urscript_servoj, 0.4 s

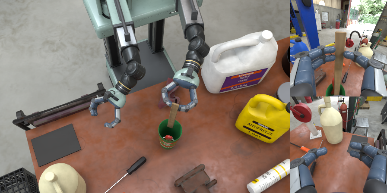R joints 8 97 89 -54 -65 158, 643 -437 241, 38 -79 -47, -91 -42 -3, 52, tips 0 -35 132, 12 33 133, -12 34 133. L joints -19 106 186 50 -34 43, 777 -186 423, 71 -69 -12, -70 -72 3, 18, tips 0 20 130, 12 -15 130, -12 -15 131. Torso joints 681. Camera 1124 -434 1362, -41 16 -90, 38 93 0
servoj([0.1438, 1.6997, 0.089, -0.9433, -1.1268, 2.7491]) # right
rq_move(150) # right
set_thumb([0.000, -0.035, 0.132]) # right
set_index([0.012, 0.033, 0.133]) # right
set_middle([-0.012, 0.034, 0.133]) # right
servoj([-0.3236, 1.8432, 0.186, 0.8773, -0.5983, 0.7534]) # left
rq_move(220) # left
set_thumb([0.000, 0.020, 0.130]) # left
set_index([0.012, -0.015, 0.130]) # left
set_middle([-0.012, -0.015, 0.131]) # left
set_torso([0.681])

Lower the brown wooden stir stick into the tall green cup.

set_index([0.012, 0.034, 0.133]) # right
set_middle([-0.012, 0.034, 0.134]) # right
servoj([-0.3311, 1.7061, 0.180, 0.9510, -0.5402, 0.6384]) # left
rq_move(250) # left
set_thumb([0.000, 0.014, 0.127]) # left
set_index([0.012, -0.012, 0.128]) # left
set_middle([-0.012, -0.009, 0.128]) # left
